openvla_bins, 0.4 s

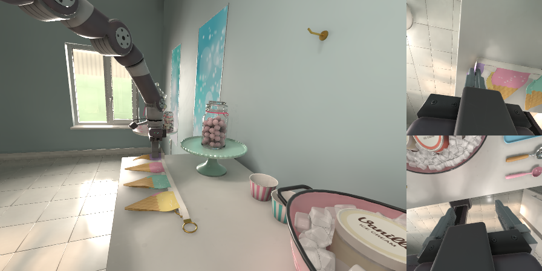R 94 14 -84, -7 97 25, 35 26 -90, 94. L -211 82 802, -6 97 24, 35 25 -90, 3. Camera 314, 7 -97 -25

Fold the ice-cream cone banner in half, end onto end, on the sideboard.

128 128 128 128 128 128 255 128 128 128 127 128 128 144
